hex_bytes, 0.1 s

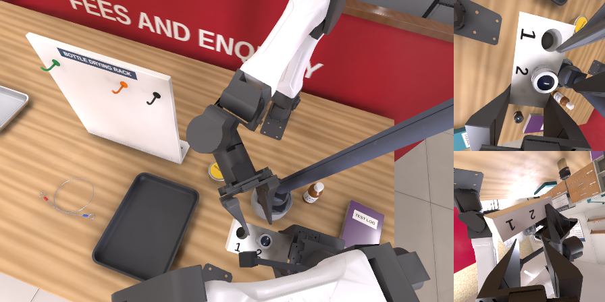R 97 488 133, 43 33 -84, 90 -13 41, 43. L 148 542 99, -6 93 36, 28 -33 90, 60. Camera 661, 7 86 51, 100 -8 0

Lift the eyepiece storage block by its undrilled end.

7F98028297FD7EF7D96B9800800800800800800558
